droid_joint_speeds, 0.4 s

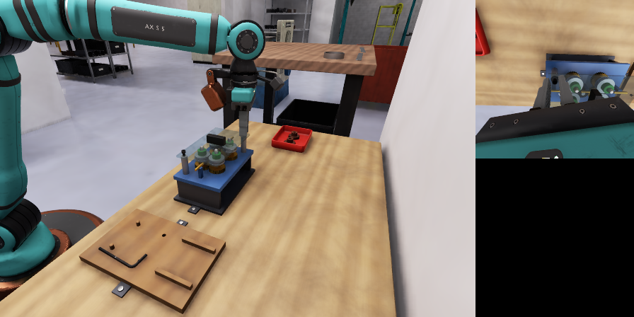R joints -23 16 82 0 82 -167, 758 294 143, 0 0 -100, 17 -99 0, 17. Camera 952 -309 412, -29 82 -49, 94 33 0

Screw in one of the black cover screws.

[0.00, 0.00, 0.00, 0.00, 0.00, 0.50, 1.00]
